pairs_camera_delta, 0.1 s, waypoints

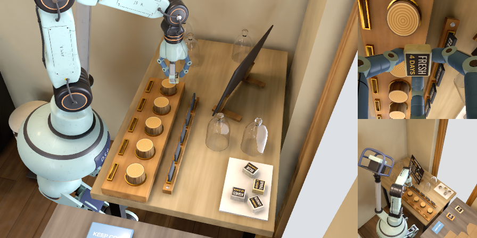R -17 -148 1353, 0 70 71, 82 41 -40, 34, tips 0 -26 146, 23 13 146, -20 12 146. Base. Camera 1013, 0 -69 -72

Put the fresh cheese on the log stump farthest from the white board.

position x=-7 y=-5 z=+21 rotation rx=+1.1 ry=+2.2 rz=+2.7 grip=-15 thumb thumb_x=+0 thumb_y=+10 thumb_z=-4 index index_x=-11 index_y=-9 index_z=-5 middle middle_x=+8 middle_y=-5 middle_z=-3 | base forward=+0 left=+0 turn_left=+0.0
